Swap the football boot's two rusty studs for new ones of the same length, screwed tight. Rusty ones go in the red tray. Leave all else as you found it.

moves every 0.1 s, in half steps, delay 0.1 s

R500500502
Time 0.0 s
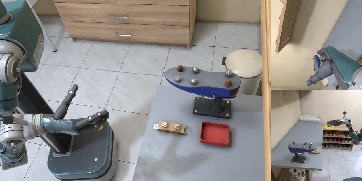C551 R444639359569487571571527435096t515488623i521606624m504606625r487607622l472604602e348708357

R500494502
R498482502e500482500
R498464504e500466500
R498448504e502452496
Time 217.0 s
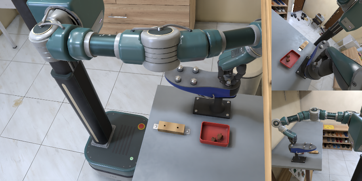C551 R549671390501600500404501527005t515532624i515560626m507545563r490542556l478541552e497611375

R498498501500618500500
R498498501499618498500
R498498501501620497500
R498498501501620497500e423472400
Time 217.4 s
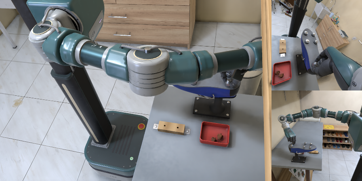C551 R550671390500600499454501589005t515532624i516560626m507545563r490542556l478541552e488610357

R498498501501618497500
R496498502501614497500
R496498502501596497500
R496498502501572497500
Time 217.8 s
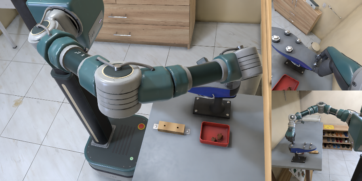C551 R550671390499600500531500595005t514532624i515560626m507545563r490542556l478541552e473603340

R497498504501540497500
Rt504514496m500500499r500501499l500501499
R497498504499502498500
hold
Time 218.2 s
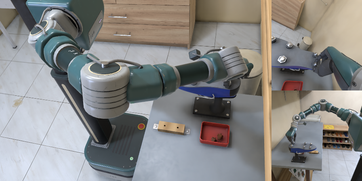C551 R550671390500600501554499584005t515532624i515560626m507545563r490543556l478542551e468597337

hold
Rt501508498i501493498
Rt499500500i500500501
R496500502498498501500t500499500i500501500
R496500502498494501500t501498500i500501500
R497500504500476500500t501498500i500501499
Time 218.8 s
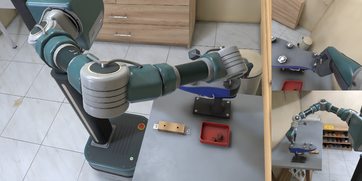C551 R550671390500600500554500584007t514531625i515562627m507545562r490543556l478542551e468597337

R499500503500452500500t501497500i500502499
R501500502500420500500t500494500i500507499m500499504r500498504l500500502
R499500503498396501500t500496500l501498505
R498500505498384501500t500498500i500504500m500499508r500498507l501498506
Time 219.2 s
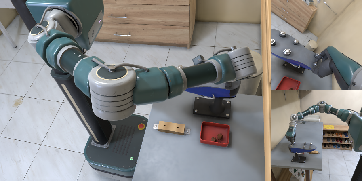C551 R550671390500600500525500597012t515528625i515564626m507545563r490542556l478542551e472603339

R498498505498380501500r500499505l500499503
R497498504500380500500m500500503r500500504l500500502
R495498503498380501500i500499500m500500502r500500502l500500502
R495500503498380501500m500500502r500500502
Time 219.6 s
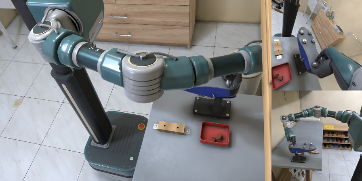C551 R550671390501600500448500585016t515525625i515569626m507544570r490540563l478540556e487610355

R496498505496380502500r500500502
R497498504496382502500m499500502l501500501
R496496502496382500500m499500502r500500501e520476562
R497498499496382500500
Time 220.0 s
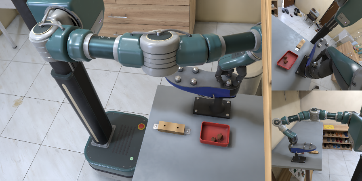C551 R549672391501600501402500520015t515525625i515568626m507544572r490540565l478540558e496611374

R497496499496380500500l500499501
R498498501497380499500m500500501
R498498501499380498500
R497498499498382501500
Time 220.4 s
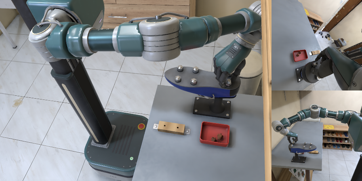C551 R549671390500600500419500442015t515525625i516568626m506543574r490540566l479539559e496603376

R498498501498382501500
R499498503498382501500
R497500504500382500500e461456444
R496498502500382500500
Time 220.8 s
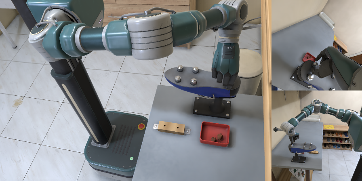C551 R549671390500600500487500401015t515525625i516568626m506543574r490540566l478539559e491594368

R498498501500382500500
R499498503500382500500
R499500503500384500500
R499500503500384500500e435504422
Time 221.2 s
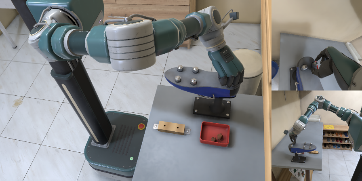C551 R549671390500600500564500423015t515525625i516568626m506543574r490540566l478539559e481588354

R501498502500386500500
R501498502499404498500e446526438
R501498502501428497500
R501500502502460499500
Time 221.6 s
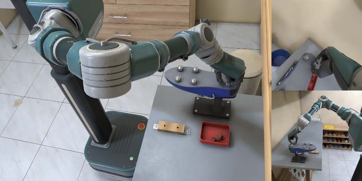C551 R549671390500600499599500489015t515525625i516568626m506543574r490540566l478539559e469589341

hold
hold
hold
hold
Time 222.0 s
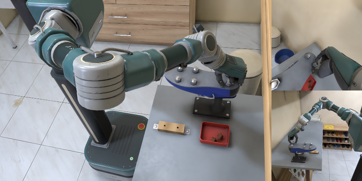C551 R550671390501600499600499507015t515525625i516568626m506543574r490540566l478539559e466591338

R497498499500506500500t500506500i500495500
R497498499500512500500
Ri500495500
R497500504500504500500t500505500i500494500
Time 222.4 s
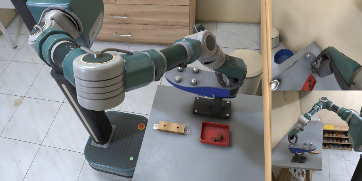C551 R549671390501600500600499503010t515529625i516565626m506543574r490540566l478539559e466591338

R499500503500502500500t500505500i500494500
R498500501500506500500t500501500i500498500
R498498501500524500500t500505498i501494498m500500499
R496500502500548500500t501511496i502489496m500500497r500500497l501500497
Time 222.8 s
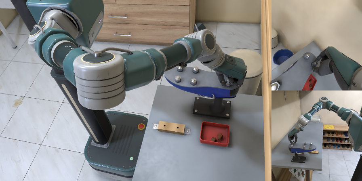C551 R549671390501600500600499499006t515532625i515562626m506543574r490540566l478539559e466591338

R497500504500580500500t501515495i502485495
R497498504500604500500i502486495m500500497r500500497
R497498504500616500500i502485495m500500497r500500497l501501497
R497498504500618500500t501515496m500500497
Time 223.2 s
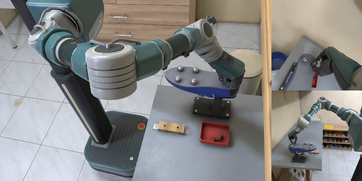C551 R549671389500600500588500453004t515533624i516561626m506544572r490540563l479539557e474591345

R498498501498618501500t502515495m500500497r500500497
R499498503498618501500m500500497r500500497l500500498e560518581
R497498504500618500500
R497498504500618500500i502487495m500500497r500501497l500500498
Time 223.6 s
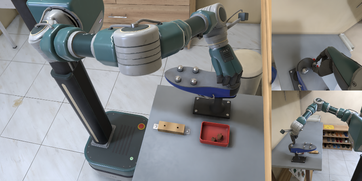C551 R549671390501600500527500404005t514532624i516560625m506544568r490540560l479540554e486593360

R498498501500618500500
R499498503500618500500t503515495m500500497l500501498
R499498503500618500500
R498498501502618499500t505516496m500501498r500501499
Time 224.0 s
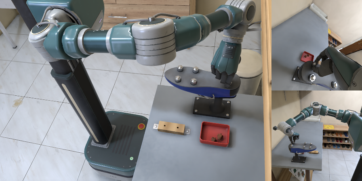C551 R549671390501600500448500414005t513532624i516560625m506544565r490541557l479540552e494601371

R498498501502618499500e514536531
R498498501502618499500e510524522
R498498501500618500500t504516495m500500499r499501499l500501500
R499498498502618499500
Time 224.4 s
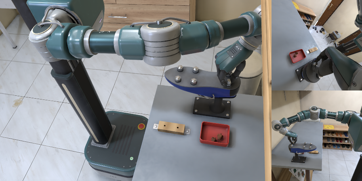C551 R549671391500600499402500478005t515532625i516560625m506545563r490542557l478541551e497608377

R499498498502618499500
R496498497501618497500
R497498499501618497500
R497498499501620497500e440488394
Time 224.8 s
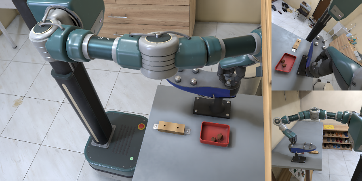C551 R550671391500600499417501555005t514532625i516560625m506545562r490542556l478542551e494611367

R497498499504620498500
R497498499503620496500
R497498499501620497500
R496498500501616497500e424456432
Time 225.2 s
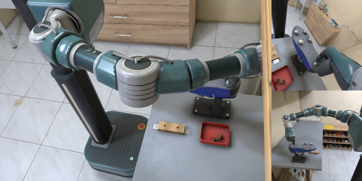C551 R550671390500600499483501598005t513533624i516561625m506545562r490542556l478542551e480607347

R496498502503598496500t506515495r500501500
R496498502503572496500
R496498502503540496500
R496498502501516497500
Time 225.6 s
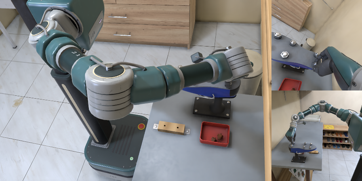C551 R550671390500600500548501588004t514534624i515561625m506545562r490543556l478542551e469599337

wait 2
Rt503510497i502489497
Rt501503499i500496499
R496498505500498500500t500499500i500501500
R496500505500494500500t500499500i500501500
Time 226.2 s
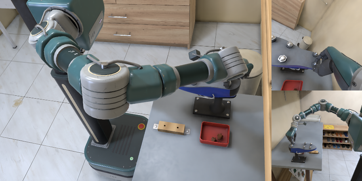C551 R550671390500600500554500584005t515534624i515562626m506545562r490543556l478542551e467597337

R497500504500474500500t500498500i500501500
R499500503499450498500t501498500i500502500
R501500502499420498500t501494500i500505500m500500502r500499501l500499501
R501500502498398501500t500495500r500500503l500500503
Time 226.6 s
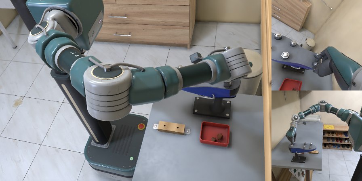C551 R549671390500600500539500592008t515531624i515564626m506545562r490543556l478542551e469601338

R500498504498384501500i500502499m500499507r500499504l500499504
R498498505498380501500m500500506r500499503l501497504
R497498504500380500500t500499500r500497504l501498505
R496498502498380501500m500501504r500498504l500500503
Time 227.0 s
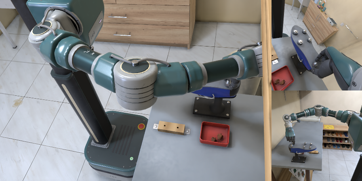C551 R550671390501600500466501594014t515526624i515568625m506544568r490542560l478540555e483609350

R495498503498382501500m500500502l500501503
R496498505496382502500m500500502r500500502l501500502
R496498502496380500500m500500502r500500502l501500501e532490585
R498498501496380500500r500500502l501499501
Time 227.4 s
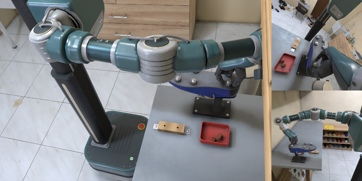C551 R549672390501600501408500540015t515526624i515568625m506544571r490540564l478540559e495612370

R497496499497380499500
R496498502497380499500m500499501
R497498499497380499500e493452495
R498498501497382499500m500499501
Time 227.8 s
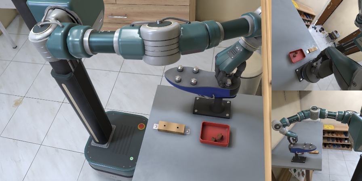C551 R549671390501600501408501460015t515526624i515568625m506544573r490540566l479539560e497606376

R498498501497382499500
R498498501498382501500
R498498501498382501500
R498498501500382500500
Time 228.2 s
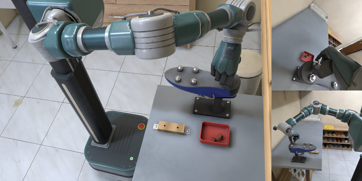C551 R549671390501600500467500406014t515526624i515568625m506543574r490540566l479539560e493596370

R499498503500382500500
R499500503500382500500e449472430
R499500503500382500500
R499498503500382500500
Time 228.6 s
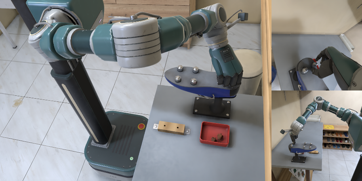C551 R549672390500600500547500412014t515526624i515568625m506543574r490540566l479539560e484589358

R498498501500382500500
R501498502500386500500e435506430
R501500502499404498500e447514444
R501498502501430497500e463530456
